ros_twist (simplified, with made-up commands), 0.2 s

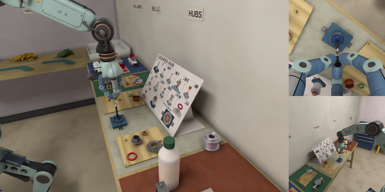R 569 70 138, 0 0 -100, -42 91 0, 6, tips 0 -10 146, 10 6 146, -10 6 147. Base. Camera 721 -580 490, -4 87 -48, 100 2 -6

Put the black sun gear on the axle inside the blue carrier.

twist: {linear: {x: -0.001, y: -0.001, z: -0.006}, angular: {x: 0.00, y: 0.00, z: 0.00}}
gripper: {position: 0.000}
thumb: {thumb_x: 0.000, thumb_y: 0.000, thumb_z: 0.000}
index: {index_x: 0.000, index_y: 0.000, index_z: 0.000}
middle: {middle_x: 0.000, middle_y: 0.000, middle_z: 0.000}
cmd_vel: {linear: {x: 0.000, y: 0.000}, angular: {z: 0.00}}
